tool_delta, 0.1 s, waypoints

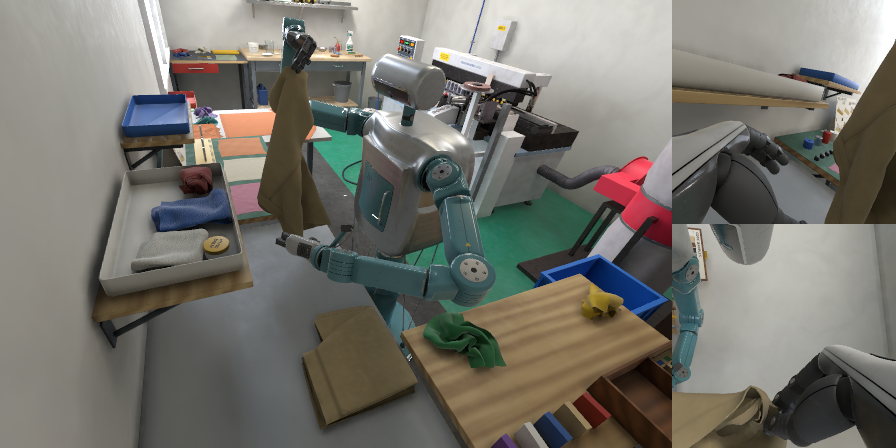R -96 189 973, -24 58 -78, 63 -52 -58, 0, tips 15 36 125, 21 50 126, 4 51 126. L -59 591 713, -5 52 85, 99 14 -2, 70, tips 15 -5 125, 21 -89 125, 4 -89 125. Base. Camera 860, 4 59 80, 100 -7 0

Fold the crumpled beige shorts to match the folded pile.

R502499496498499476500t504536482i498476488m501488493 L505491501504528490501t500500500i500500500m500500500 B501501500
